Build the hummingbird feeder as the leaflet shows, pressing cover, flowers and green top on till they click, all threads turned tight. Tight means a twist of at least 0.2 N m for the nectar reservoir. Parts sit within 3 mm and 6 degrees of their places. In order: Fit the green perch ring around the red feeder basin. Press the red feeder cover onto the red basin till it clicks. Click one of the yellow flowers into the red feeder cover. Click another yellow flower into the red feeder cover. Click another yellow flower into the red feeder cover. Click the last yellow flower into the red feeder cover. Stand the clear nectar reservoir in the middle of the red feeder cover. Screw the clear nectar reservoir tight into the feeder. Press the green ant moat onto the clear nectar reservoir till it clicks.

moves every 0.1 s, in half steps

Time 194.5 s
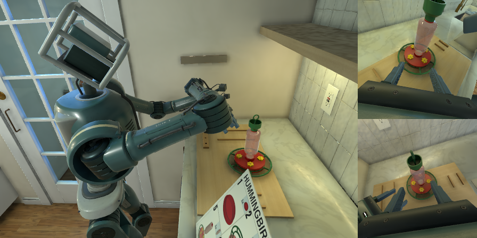C530 R551611431573568489485499401066e517563363 L556638453544559432416500445066e462630502

hold
hold
hold
hold
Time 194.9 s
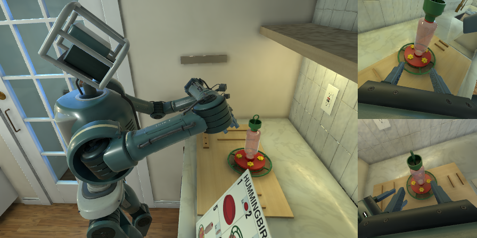C530 R551611431573568489485499401066e517563363 L556638453544559432416500445066e462630502

done
